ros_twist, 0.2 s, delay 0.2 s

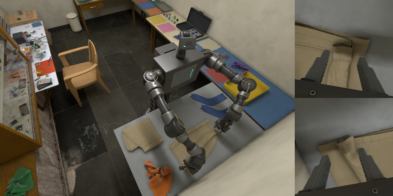R 662 -252 823, 0 0 -100, -100 0 0, 51. L 547 177 827, 0 0 -100, 100 0 0, 50. Base. Camera 657 -618 2038, -49 28 -83, 49 87 1

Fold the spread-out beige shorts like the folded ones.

right_twist: {linear: {x: 0.000, y: -0.002, z: 0.084}, angular: {x: 0.00, y: 0.00, z: 0.00}}
right_gripper: {position: 0.051}
left_twist: {linear: {x: 0.010, y: -0.002, z: 0.080}, angular: {x: 0.00, y: 0.00, z: 0.00}}
left_gripper: {position: 0.050}
cmd_vel: {linear: {x: 0.000, y: 0.000}, angular: {z: 0.00}}
